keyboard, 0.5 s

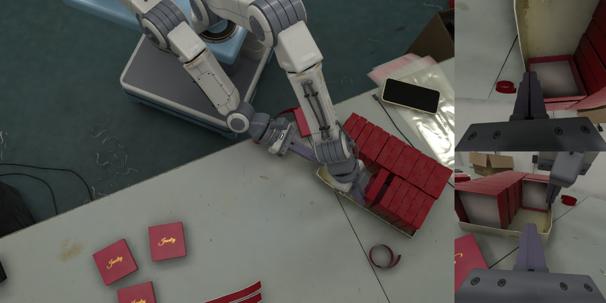R 238 1063 288, 88 22 -43, -44 0 -90, 0. L 331 1048 182, 48 82 -32, 56 -1 83, 1. Camera 1096, -1 96 28, 100 1 0

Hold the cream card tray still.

L> a1 r1 z21
